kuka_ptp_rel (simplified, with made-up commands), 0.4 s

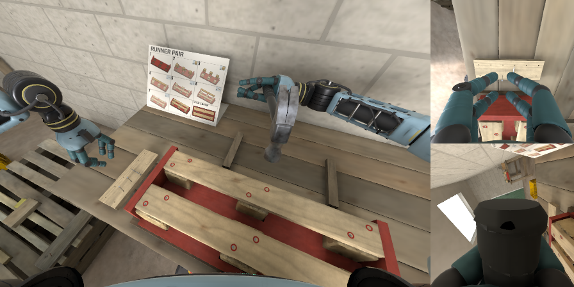R joints 89 56 -97 88 10 45 -85, 567 -92 259, 22 98 3, -31 10 -95, 0, tips 19 24 126, 19 34 141, -19 10 139, -19 -10 139. L joints 94 82 -87 117 -84 95 12, 397 344 123, -2 -5 -100, 92 -39 0, 13, tips 19 15 131, 19 -14 131, -19 -14 131, -19 14 131. Torso joints 631. Base. Head 0 50. Camera 131 0 514, 63 0 -77, 0 -100 0

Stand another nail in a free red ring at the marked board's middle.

L: PTP_REL {A1 -2.49, A2 -0.05, A3 -1.49, A4 1.73, A5 -2.07, A6 -3.49, A7 1.46}
L: GRIP(12.8)
